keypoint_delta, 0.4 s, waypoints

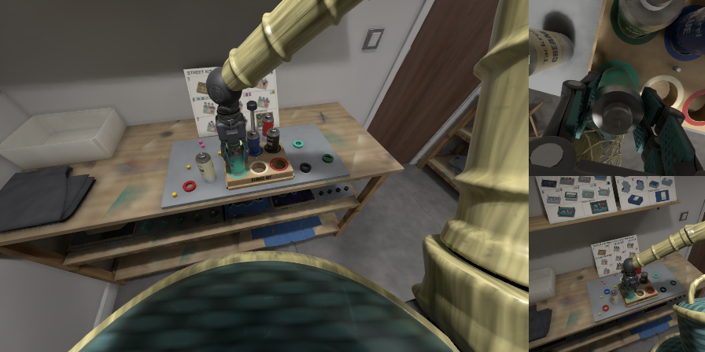R -98 420 448, 0 100 1, 98 0 22, 49. Camera 1378, 0 76 65, 100 0 0

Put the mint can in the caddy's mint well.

R500511499508501503490501499
